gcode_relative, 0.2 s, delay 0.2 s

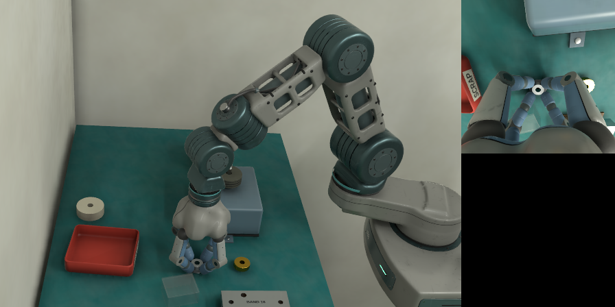R 555 69 18, 0 0 -100, -63 77 0, 25, tips 0 -23 156, 21 0 156, 0 21 156, -21 0 155. Base. Camera 681 956 870, -15 -82 -55, -99 11 11

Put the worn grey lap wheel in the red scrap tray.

G91 G1 X0.9 Y0.2 Z10.8 A0.0 B0.0 C0.0 S70.9
M100 (index) -1.4 0.0 0.0
M100 (middle) 0.0 -2.0 -0.2
M100 (ring) 1.7 0.0 0.3
